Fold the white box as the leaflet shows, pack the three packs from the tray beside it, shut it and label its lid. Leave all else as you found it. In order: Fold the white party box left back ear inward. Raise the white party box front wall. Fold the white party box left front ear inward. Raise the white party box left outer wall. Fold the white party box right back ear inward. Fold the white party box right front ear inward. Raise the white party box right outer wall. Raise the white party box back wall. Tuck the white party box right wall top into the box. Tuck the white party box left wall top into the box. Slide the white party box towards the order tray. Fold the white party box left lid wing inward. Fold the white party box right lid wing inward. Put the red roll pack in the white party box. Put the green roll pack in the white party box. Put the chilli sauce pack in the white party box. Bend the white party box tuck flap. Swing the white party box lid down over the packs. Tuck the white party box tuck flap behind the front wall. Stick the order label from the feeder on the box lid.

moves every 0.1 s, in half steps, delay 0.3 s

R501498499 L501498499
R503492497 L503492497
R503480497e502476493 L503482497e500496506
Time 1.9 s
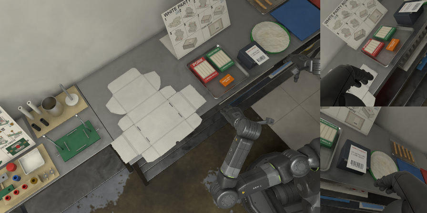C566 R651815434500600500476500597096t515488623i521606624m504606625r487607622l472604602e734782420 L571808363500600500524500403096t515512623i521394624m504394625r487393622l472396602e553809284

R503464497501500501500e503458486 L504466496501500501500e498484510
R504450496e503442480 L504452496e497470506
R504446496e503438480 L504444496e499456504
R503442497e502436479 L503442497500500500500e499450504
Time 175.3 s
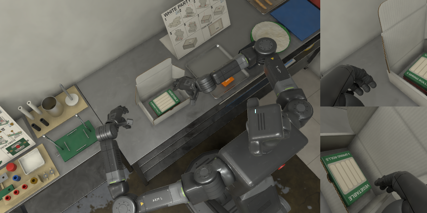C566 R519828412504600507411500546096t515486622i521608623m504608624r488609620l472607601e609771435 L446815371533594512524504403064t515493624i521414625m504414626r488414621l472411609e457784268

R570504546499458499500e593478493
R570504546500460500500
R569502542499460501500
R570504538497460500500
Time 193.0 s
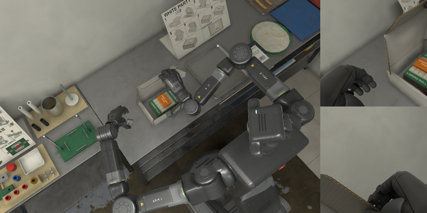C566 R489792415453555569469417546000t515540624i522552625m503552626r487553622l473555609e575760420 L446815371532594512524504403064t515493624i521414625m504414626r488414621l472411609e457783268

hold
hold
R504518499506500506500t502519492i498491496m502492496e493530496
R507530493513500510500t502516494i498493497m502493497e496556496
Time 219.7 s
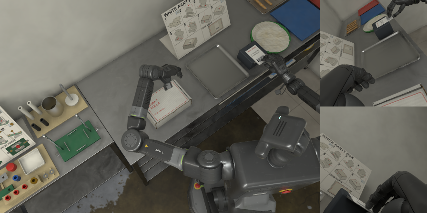C566 R629841466450550570471414541003t515536624i521553626m504554625r487552622l472554609e696813359 L502812419510599495429503429084t515502624i521404626m504404626r488403622l473403606e462785334

Rt501509497i500493498m500497498r500496500l500496500
Rt501513495i499490496m500495497r500497499
Rt501515494r501497499
Rt501516494i499491496m500495498
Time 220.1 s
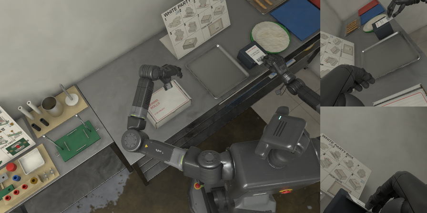C566 R629840466450550570471413541001t515537625i521553626m504553626r487551622l472552609e696813359 L502812419510599495429503429084t515502624i521404626m504404626r488403622l473403606e462785334

Rr501497499
Rt502514495i499490496
hold
hold
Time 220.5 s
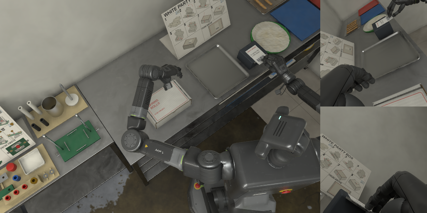C566 R629840466450550571471413540000t515538624i521551626m504552625r488550622l472549609e696813359 L502812419510599495429503429084t515502624i521404626m504404626r488403622l473403606e462785334

R499488499
R499474501
R497462503
R497454503
R497450503
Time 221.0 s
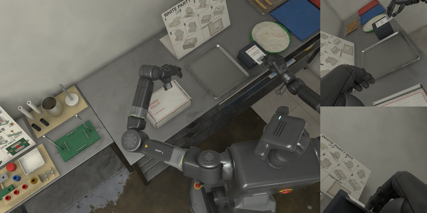C566 R629839466450550570471413541000t515539624i520550625m504551625r488549622l472549609e697812359 L502812419510599495429503429084t515502624i521404626m504404626r488403622l473403606e462785334

R497448503
R497444503
R497440503
R499434501
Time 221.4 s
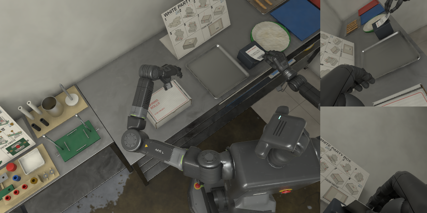C566 R628830467450550570471414541000t515540624i520550625m504551625r488547621l472549609e699810360 L502812419510599495429503429084t515502624i521404626m504404626r488403622l473403606e462785334

R500434500
R501454499
hold
hold
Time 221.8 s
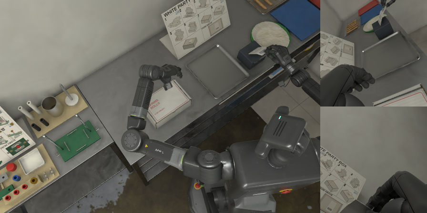C566 R628820468450550570471414541000t515540624i520550625m504551625r488547621l472549609e700808360 L502812419510599495429503429084t515502624i521404626m504404626r488403622l473403606e462785334

R500498497501500501500
Rt501512496
hold
B499502504
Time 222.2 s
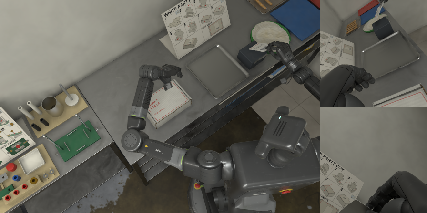C566 R628814468450550570471414541000t515540624i520550625m504551625r488547621l472549609e701806360 L502812419510599495429503429084t515502624i521404626m504404626r488403622l473403606e462785334

R501498499 B496506516
B492512533
B489517549
B486522560
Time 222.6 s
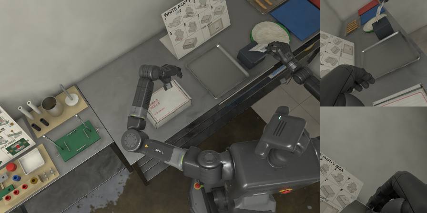C566 R626814468449550570471413540000t515540624i520550625m504551625r488547621l472549609e699806361 L501812419509599495430503429084t515502624i521404626m504404626r488403622l473403606e460785331

B484524566
B484524565
B485521560
B487518552
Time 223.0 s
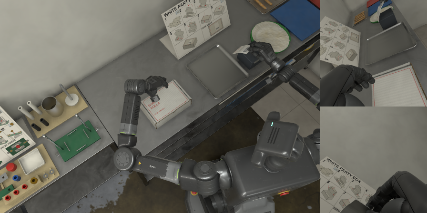C566 R593814465438550561465413535000t515540624i520550625m504551625r488547621l472549609e680807372 L477812397510599497442503419084t515502624i521404626m504404626r488403622l473403606e450785301

B491513538
B496507520
hold
hold
